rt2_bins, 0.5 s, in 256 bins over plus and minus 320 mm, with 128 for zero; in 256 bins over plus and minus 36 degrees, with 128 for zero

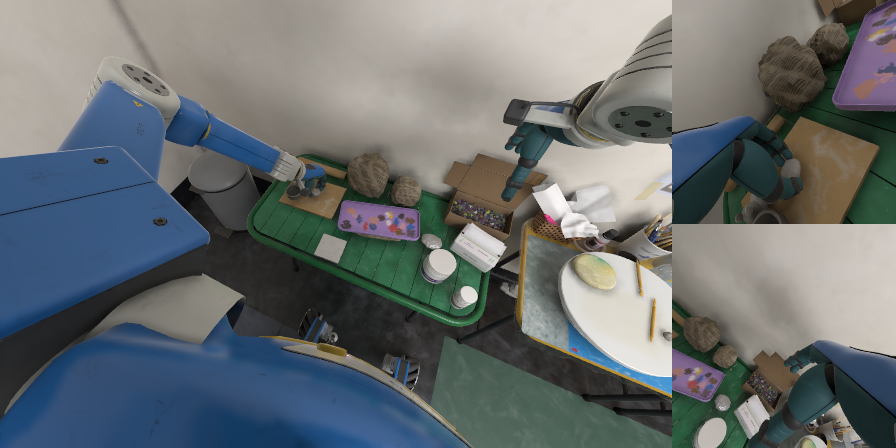R 498 -108 363, 0 0 -100, 100 0 0, 96, tips 15 -12 123, 21 106 124, 4 106 125. L 586 322 -13, 0 0 -100, -97 26 0, 27, tips 15 -25 124, 21 -67 125, 4 -67 125. Base. Camera 116 29 661, 48 22 -85, 42 -91 0

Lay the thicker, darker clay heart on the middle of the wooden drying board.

0 128 128 128 128 128 128 0 128 128 128 128 128 128 128 128 128 128 128 125 128 128 128 186 128 129 128 128 127 128 128 127 128 128 128 128
